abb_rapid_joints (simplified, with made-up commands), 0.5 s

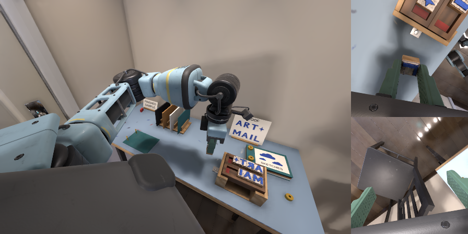R joints 159 43 -89 109 -53 106 -108, 388 -190 325, 0 0 -100, 0 100 0, 110. L joints 126 58 -86 120 -83 97 17, 439 261 121, 0 0 -100, -72 -70 -1, 26. Torso joints 375. Base. Head 57 35. Camera 174 74 454, 44 69 -57, 84 -54 0
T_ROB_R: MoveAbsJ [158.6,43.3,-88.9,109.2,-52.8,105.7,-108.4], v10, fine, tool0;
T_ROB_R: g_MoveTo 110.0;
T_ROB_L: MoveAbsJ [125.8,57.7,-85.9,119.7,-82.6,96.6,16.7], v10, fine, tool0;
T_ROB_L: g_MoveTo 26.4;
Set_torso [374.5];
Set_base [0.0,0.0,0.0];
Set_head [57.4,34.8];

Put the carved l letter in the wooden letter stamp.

T_ROB_R: MoveAbsJ [158.5,43.4,-88.9,109.3,-52.8,105.7,-108.4], v10, fine, tool0;
T_ROB_L: MoveAbsJ [124.3,43.4,-85.1,113.9,-83.8,96.2,10.6], v200, fine, tool0;
T_ROB_L: g_MoveTo 21.5;
Set_base [-0.2,0.1,0.0];
Set_head [57.3,34.9];
